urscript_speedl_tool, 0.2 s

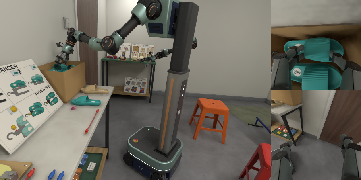R 103 287 1659, -85 49 -18, -31 -20 93, 126, tips 0 -75 146, 12 74 147, -12 74 147. L -523 237 1108, -39 90 -20, 1 22 97, 64, tips 0 44 145, 12 -38 146, -12 -37 146. Base. Camera 430, 2 34 94, 100 -7 0

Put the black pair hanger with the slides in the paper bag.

speedl(in_tool([0.000, 0.000, 0.000, 0.00, 0.00, 0.00]), a=5) # right
rq_move(0) # right
set_thumb([0.000, 0.000, 0.000]) # right
set_index([0.000, 0.000, 0.000]) # right
set_middle([0.000, 0.000, 0.000]) # right
speedl(in_tool([-0.082, 0.049, 0.194, 0.00, 0.00, 0.00]), a=5) # left
rq_move(156) # left
set_thumb([0.000, 0.000, 0.000]) # left
set_index([0.000, 0.000, 0.000]) # left
set_middle([0.000, 0.000, 0.000]) # left
set_base([0.000, 0.000, 0.00])
